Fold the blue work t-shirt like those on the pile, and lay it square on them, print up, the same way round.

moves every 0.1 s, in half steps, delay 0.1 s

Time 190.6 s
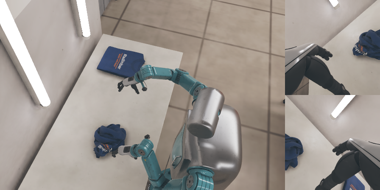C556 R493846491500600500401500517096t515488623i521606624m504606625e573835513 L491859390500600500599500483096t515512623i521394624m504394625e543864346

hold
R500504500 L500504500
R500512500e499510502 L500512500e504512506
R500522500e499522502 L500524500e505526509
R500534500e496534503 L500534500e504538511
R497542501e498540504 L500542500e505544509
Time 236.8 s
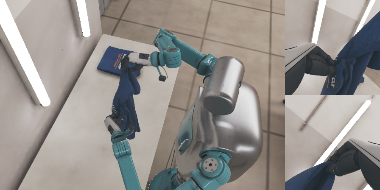C556 R490730437442582503420443519000t515537625i521550626m504548625e537739496 L484781410536549579590505457000t514453624i523449626m504457624e518775296

hold
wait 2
Lt505465481i495526486m501507495
Lt502487495i498507497m499490502
Lt501526503i501477503m499461506
Lt501548500i500458500m500450503
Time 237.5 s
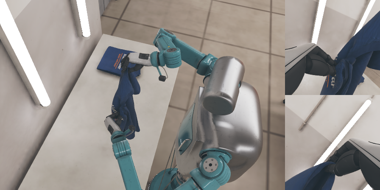C556 R490730437442582503420443519000t515537625i521550626m504548625e537739496 L484781410536549579590505457000t514453624i522445627m503446626e518775296

Lt501551500i499460499m501458500
Lt500532497i498473497m501480496
Lt500512498i498490498
Lm500498499
hold
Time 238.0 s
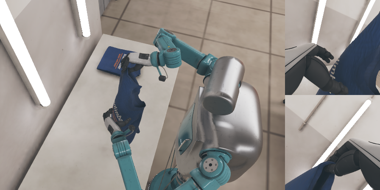C556 R490730437442582503420443519000t515537625i521550626m504548625e537739496 L484781410536549579590505457083t515503624i521404626m504405625e518775296

hold
Lt500499500
L499500497
L494498486
L486494473
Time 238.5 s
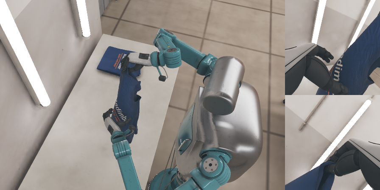C556 R490730437442582503420443519000t515537625i521550626m504548625e537739496 L484781408536550579590505457083t515502624i521404625m504404625e519775295

L482494463
L481496456
L485500462
L491502473501500498500
L495508482504500497500
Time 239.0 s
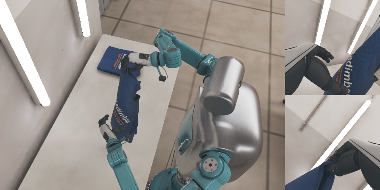C556 R490730437442582503420443519000t515537625i521550626m504548625e537739496 L480780399536549579590504457083t515502624i521404625m504404625e522773289

L496516485504502495500
L496524485
L497530488504502497500e510508494
L499538488504502495500
L499546488503500495500
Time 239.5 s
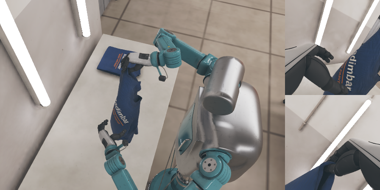C556 R490730437442582503420443519000t515537625i521550626m504548625e537739496 L479787395539545581589503455083t515502624i521404625m504404625e525776287

L498552490504500495500
L497556492504502497500
L499564493504502497500
L500570496504502495500
L500576496
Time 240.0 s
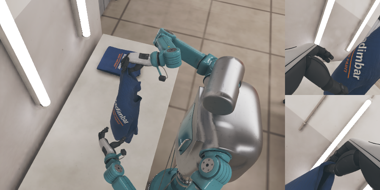C556 R490730437442582503420443519000t515537625i521550626m504548625e537739496 L479803393541540582589501454083t515502624i521404625m504404625e530785290

L502578496502502496500
L501570498502502496500
L500554500504500497500
L500532500
hold
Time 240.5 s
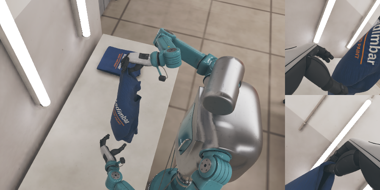C556 R490730437442582503420443519000t515537625i521550626m504548625e537739496 L479818393543537582588500453083t515502624i521404625m504404625e534795295

hold
hold
hold
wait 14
R497498501500506500500 L502500501500496500500
R495498502498512499500e497480492 L504500502498492499500
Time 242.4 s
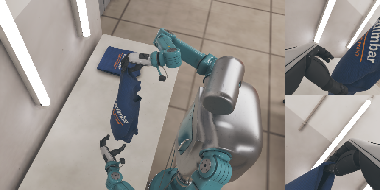C556 R490730437443582503420443519000t515538625i521550626m504548625e537739495 L479818393543537582589500454083t515502624i521404625m504404625e534795295

R492500503498516499500e500468491 L506502501498486499500
R489500504498520499500e503456490 L506502501500484500500
R489498504499522497500e506444492 L507502503500482500500
R489498504499524497500e511432490 L507502503500482500500
R489498504498524499500e513432486 L507504503497482501500
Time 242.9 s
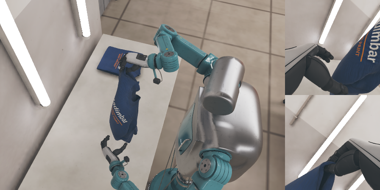C556 R487730438445583512424445533000t515538625i521550626m504547625e538726493 L480819393531538587594499467083t515502624i521404625m504404625e536792290

R488498506498522499500e513440482 L509502504500482500500
R488498506499520497500e510450480 L511498505502486501500
R489498504499520497500e509454478 L511500505502486501500e521518499
R489498504498520499500e508456475 L510498507502484501500e536540508
R489498504498522499500e507458472 L508500506500482500500e551556518
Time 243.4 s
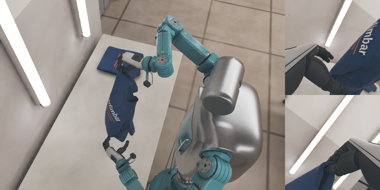C556 R484729440450584522431446549000t515538625i521550626m504547625e541712487 L482819395518538591598500481083t515502624i521404625m504404625e539793288

R489498504498522499500e507460468 L505502503500482500500e559562526
R488500503499522497500e505464467 L504502502500482500500
R487500505499522497500e504468464 L505502503500480500500
R488498506500522500500e504470464 L507502503500480500500
R488498506500522500500e502474463 L509504504500482500500
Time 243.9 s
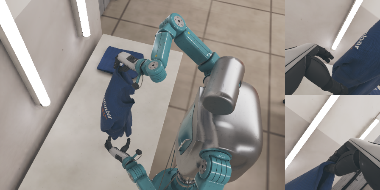C556 R481730442457585531442448563000t515538625i521550626m504547625e542703478 L483820396502538593600500498083t515502624i521404625m504404625e554808296

R489498504498524499500e501476461 L508502506500482500500
R488498503498524499500e501480461 L506502505500482500500
R487498505499522497500e501482461 L507502503500482500500
R487500505499522497500e499486462 L508502506500482500500
R487500505498522499500e497488461 L508502506500482500500
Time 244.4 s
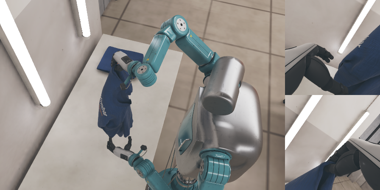C556 R478729443465586538457449574000t515538625i521550626m504547625e542698468 L484820397486538592599500515083t515502624i521404625m504404625e568816307

R489500504498520499500e497492465 L506502505500484500500
R492498503498516499500e499496470 L505502503500486500500
R495498502500510500500
hold
hold
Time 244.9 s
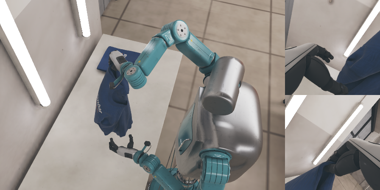C556 R476729444472586542468450580000t515538625i521550626m504547625e542697461 L485820398476538590597500526083t515502624i521404625m504404625e575820315

hold
R500500500
hold
hold
hold
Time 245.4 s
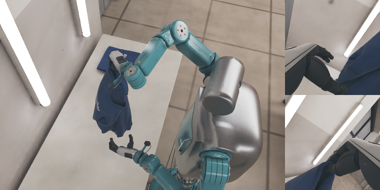C556 R476729444472586542468450580000t515538625i521550626m504547625e542697462 L485820398476538590597500526083t515502624i521404625m504404625e575820315

hold
hold
hold
hold
hold
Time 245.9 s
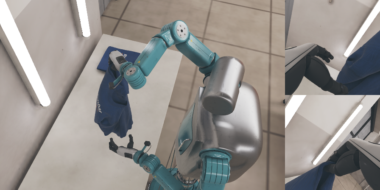C556 R476729444471586542467450580000t515538625i521550626m504547625e542697462 L485820398476538590597500526083t515502624i521404625m504404625e575820315

hold
hold
hold
hold
hold
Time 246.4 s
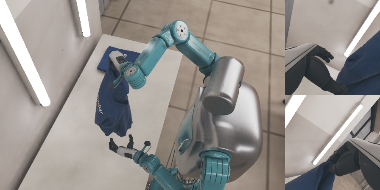C556 R476729444471586542467450580000t515538625i521550626m504547625e542697462 L485820398476538590597500526083t515502624i521404625m504404625e575820315

hold
hold
hold
hold
hold
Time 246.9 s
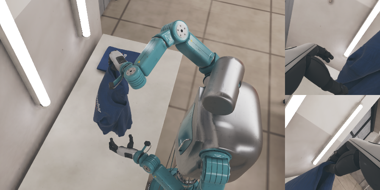C556 R476729444471586542467450580000t515538625i521550626m504547625e542697462 L485820398476538590597500526083t515502624i521404625m504404625e575820315

hold
hold
hold
hold
hold
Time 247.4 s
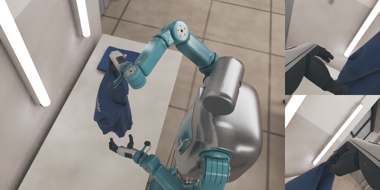C556 R476729444471586542467450580000t515538625i521550626m504547625e542697462 L485820398476538590597500526083t515502624i521404625m504404625e575820315

hold
hold
hold
hold
hold
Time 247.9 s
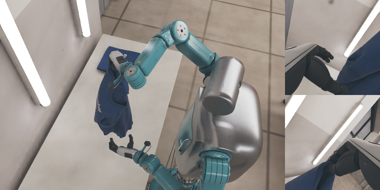C556 R476729444471586542467450580000t515538625i521550626m504547625e542697462 L485820398476538590597500526083t515502624i521404625m504404625e575820315

hold
hold
hold
hold
hold
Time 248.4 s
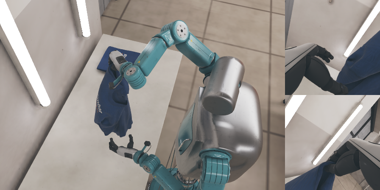C556 R476729444471586542467450580000t515538625i521550626m504547625e542697462 L485820398476538590597500526083t515502624i521404625m504404625e575820315

hold
hold
hold
hold
hold
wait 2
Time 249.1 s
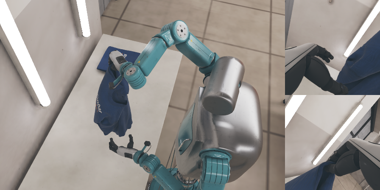C556 R476729444471586542467450580000t515538625i521550626m504547625e542697462 L485820398476538590597500526083t515502624i521404625m504404625e575820315

hold
hold
hold
hold
hold
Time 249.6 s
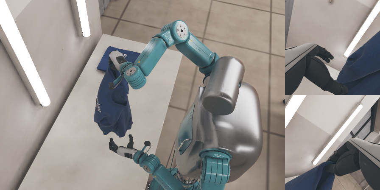C556 R476729444471586542467450580000t515538625i521550626m504547625e542697462 L485820398476538590597500526083t515502624i521404625m504404625e575820315

hold
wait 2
Le483492481
Le463484458
L500500500e451478450
Le448476451
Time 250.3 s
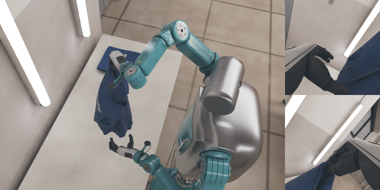C556 R476729444471586542467450580000t515538625i521550626m504547625e542697462 L485820398476538590597500526083t515502624i521404625m504404625e568817308

Le447472454
Le445470458
L502500501500500500500e445466462
Le443462466
Le441460471
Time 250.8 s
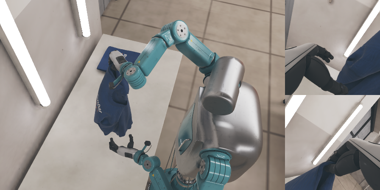C556 R476729444471586542468450580000t515538625i521550626m504547625e542697462 L486820398476538589597500526083t515502624i521404625m504404625e554808297

Le441458476
L499500506500496500500t500494500i500506500m500506500e459476493
L499502515498490499500t500493500i500507500e484504519
L500504529499482497500t500489501i500506501m500504500e501528545
L500506538498476499500t500499500i500501500m500502500
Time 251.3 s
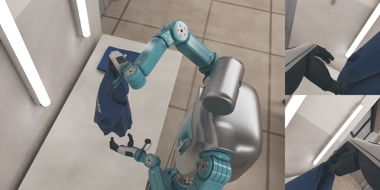C556 R475729444472586542467450580000t515538625i521550626m504547625e542697462 L485821401469538587594500533070t515495625i521410626m504409625e546806299

L500506542498474499500t500499500
L497506543498472499500t500487499i500509499m500506499
L497506543498472499500t500500499i500501500m500503500
L497508543498472499500t500498500i500502500m500502500
L497508543498472499500t500505500m500501500e504514584
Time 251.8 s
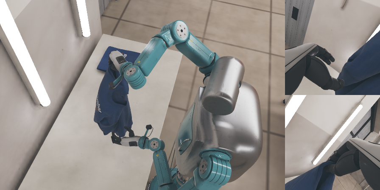C556 R476729444472586542467450580000t515538625i521550626m504547625e542697462 L483823412449540576583500556062t515490624i521414626m504413625e550816322

L499506544498472499500m500501500e496504582
L499504539500476500500t500501500
L499504530500482500500
L500504518498488499500
hold
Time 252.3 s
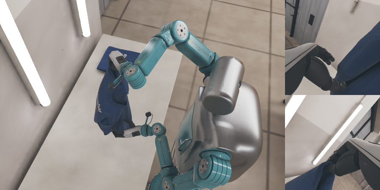C556 R476729444472586542467450580000t515538625i521550626m504547625e542697462 L482824420435541564570500571062t515492624i521414626m504414625e551816339

L499500502
hold
hold
hold
hold
hold
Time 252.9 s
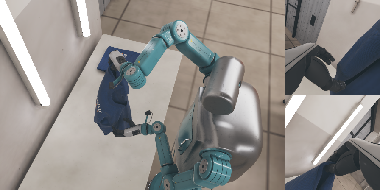C556 R476729444471586542467450580000t515538625i521550626m504547625e542697462 L482824421435541564570500571062t515492624i521414626m504414625e551816340

hold
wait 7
Le490498497
Le470490492
Le454480489
Le450476489
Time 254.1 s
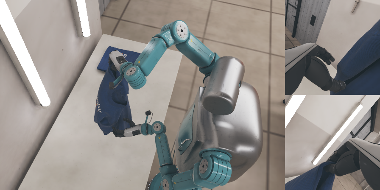C556 R476729444471586542467450580000t515538625i521550626m504547625e542697462 L482824421435541564570500571062t515492624i521414626m504414625e545814338

L500500500500498500500t500496500i500503500m500504500e457478497
L501500507500494500500t500494500m500502500e478488514
L502500514500488500500t499500500i501500500m500501500e500496533
L502498523501484498500t500498500i500501500m500501500e507496550
L500498527501480498500t501487498i500509499m500505499e500488560
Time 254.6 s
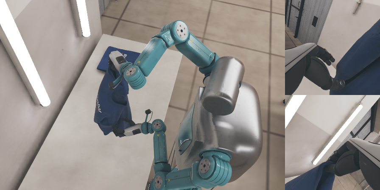C556 R476729444472586542467450580000t515538625i521550626m504547625e542697462 L482824422431541560566500576057t515489625i521416626m504416625e540811344

L497500525500478500500t500499500i500503500m500502500e492480563
L491500522500480500500e488476557
L489502519500488500500e487478540
L482506518e487482527
L476512517i500499500e485482522
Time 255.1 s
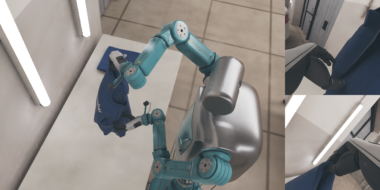C556 R476729444471586542467450580000t515538625i521550626m504547625e542697462 L480824428422540549553500585053t515487625i521419625m504419625e538805357

L474514516e489484519
L474514512
L480512508
hold
hold
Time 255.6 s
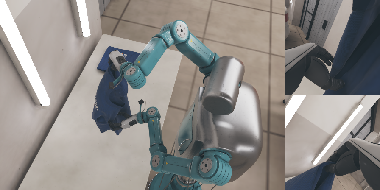C556 R475729444471586542467450580000t515538625i521550626m504547625e542697462 L474828432423540549553500585054t515488625i521419625m504419625e536803360

Ri496472484 L500500500
hold
hold
hold
hold
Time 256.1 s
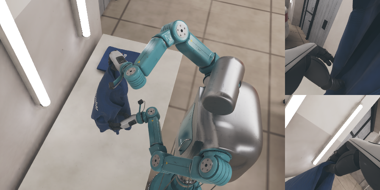C556 R476729444471586542467450580000t515538625i522550626m504547625e542697462 L474828432423540549553500585054t515488625i521419625m504419625e536803360

hold
hold
hold
hold
Lt500496500i500504500m500504500
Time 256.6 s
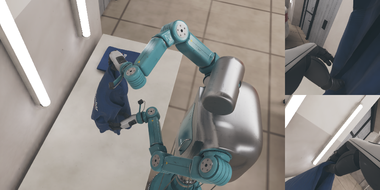C556 R476729444471586542467450580000t515538625i522550626m504547625e542697462 L474828432423540549553500585054t515488625i521419625m504419625e536803360

Lt500495500i500505500m500505500
Li500505500
Lt500496500i500505500m500505500
Lt500496500i500505500m500505500
Lt500496500i500505500m500505500
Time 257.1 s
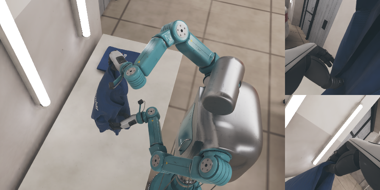C556 R476729444471586542467450580000t515538625i522550626m504547625e542697462 L474828432423540549553500585042t515482625i521425626m504425625e536803360

Lt500496500i500505500m500505500
Lt500495500i500505500m500505500
Lt500495500i500505500m500505500
Lt500495500i500506500m500505500
Lt500495500i500506500m500505500
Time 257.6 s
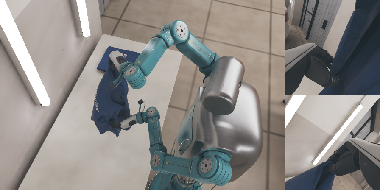C556 R476729444471586542467450580000t515538625i522550626m504547625e542697462 L474828432423540549553500585028t515476625i521433626m504433625e536803360

Lt500495500i500506500m500505500
Lt500495500i500506500m500505500
Lt500495500i500506500m500505500
Lt500494500i500506500m500505500
Lt500494500i500506500m500505500
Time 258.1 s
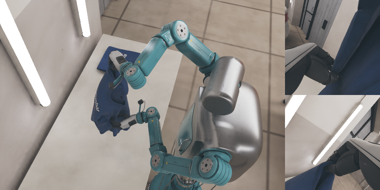C556 R476729444471586542467450580000t515538625i522550626m504547625e542697462 L474828432423540549553500585013t515469625i521442626m504440625e536803360

Lt500494500i500506500m500505500
Lt500494499i500507499m500505500
Lt500494500i500507499m500505500
Lt500494500m500505500
Lm500505500
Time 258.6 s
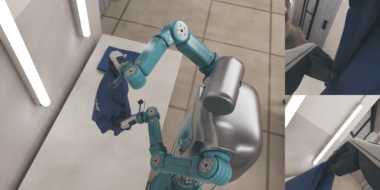C556 R476729444471586542467450580000t515538625i522550626m504547625e542697462 L474828432423540549553500585000t516463625i521449626m504448626e536803360

Lt500493498i499504499m500502499
Lt502477491i498514494m501506496
Lt504464482i497523488m501510493
Lt505458477i496529485m501513493
hold
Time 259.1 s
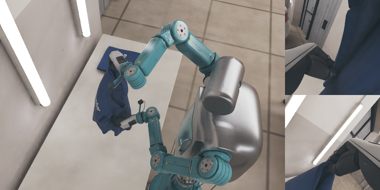C556 R476729444471586542467450580000t515538625i522550626m504547625e542697462 L474828432423540549553500585000t515461625i521449626m504451624e536803360

hold
hold
hold
hold
Lt505458477
hold
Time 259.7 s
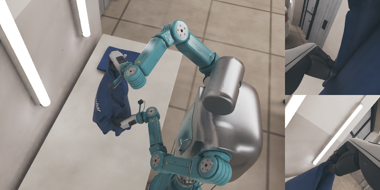C556 R476729444471586542467450580000t515538625i522550626m504547625e542697462 L474828432423540549553500585000t516461625i522450626m504453624e536803360

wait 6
R503502508500494500500e510492511 L502494483496504498500
R506508516500488500500e517486524 L501488465494512495500
R509512522502484501500e525482536 L503482448492518494500
R510514525501480503500e527486544 L503476439488522492500
R510516529501478503500e532486549 L502472436486524491500
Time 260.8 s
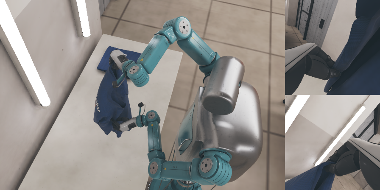C556 R477731448467586540460449576000t515538625i522550626m504547625e546693469 L475825424429546554561502579000t516461625i522450626m504453624e531804344

R512516530501478503500e537484547 L500468440486524491500
R512516530502478501500e535490548 L497464443487524494500
R512516530502478501500e529502554 L493460446487524494500
R512516530501478503500 L492458447482520496500
R511518532500480504500 L490454451478518500500e472458438
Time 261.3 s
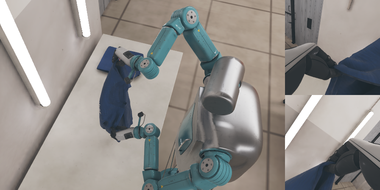C556 R479736456457584533446447566000t515538625i522550626m504547625e555692483 L475816408446558561578506563000t516461625i522450626m504453624e524798322

R512518535500480504500e527524564 L489448453477518502500
R513516533500480504500 L488444452477516502500
R514516531500480504500 L489442453476516504500
R513518528500480504500 L490440455476516504500
R512518526500480504500 L492438461477516502500e481444457
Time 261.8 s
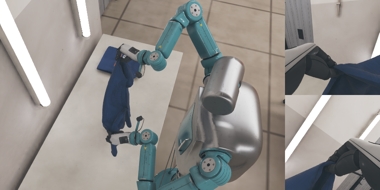C556 R482741464448582524437444554000t515538625i522550626m504547625e563699500 L472802395454570555586520547000t515461625i522450626m504453624e519786307

R510520525501480503500 L493438468477516502500e482444463
R508520524501480503500 L493440472477514507500e485448471
R508522520500482504500e528546547 L495444478477512511500
R508524515500484504500e523554544 L497446479478510514500
R508526515500484504500 L496446480480510515500
